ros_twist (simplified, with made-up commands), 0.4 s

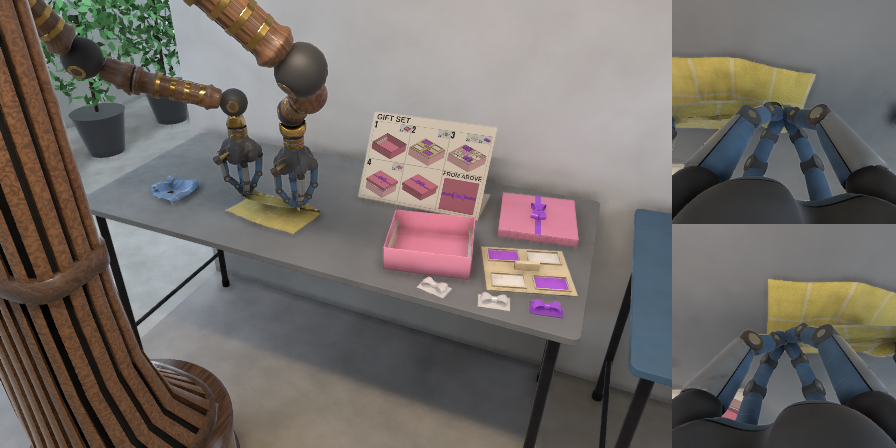R 553 -302 72, 0 0 -100, 72 70 0, 1, tips 0 -8 179, 16 0 178, 1 13 179, -13 1 179. L 556 -105 72, 0 0 -100, -70 72 0, 0, tips 0 10 178, 11 -1 179, 1 -10 179, -10 1 179. Base. Camera -677 -1068 858, 76 39 -52, 45 -89 -3

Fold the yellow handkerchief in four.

right_twist: {linear: {x: -0.103, y: 0.022, z: -0.046}, angular: {x: 0.01, y: 0.00, z: -0.18}}
right_gripper: {position: 0.000}
right_thumb: {thumb_x: 0.000, thumb_y: 0.000, thumb_z: 0.000}
right_index: {index_x: 0.000, index_y: 0.000, index_z: 0.000}
right_middle: {middle_x: 0.000, middle_y: 0.000, middle_z: 0.000}
right_ring: {ring_x: 0.000, ring_y: 0.000, ring_z: 0.000}
left_twist: {linear: {x: -0.074, y: 0.022, z: -0.054}, angular: {x: -0.01, y: 0.00, z: -0.17}}
left_gripper: {position: 0.000}
left_thumb: {thumb_x: 0.000, thumb_y: 0.000, thumb_z: 0.000}
left_index: {index_x: 0.000, index_y: 0.000, index_z: 0.000}
left_middle: {middle_x: 0.000, middle_y: 0.000, middle_z: 0.000}
left_ring: {ring_x: 0.000, ring_y: 0.000, ring_z: 0.000}
cmd_vel: {linear: {x: 0.000, y: 0.000}, angular: {z: 0.000}}
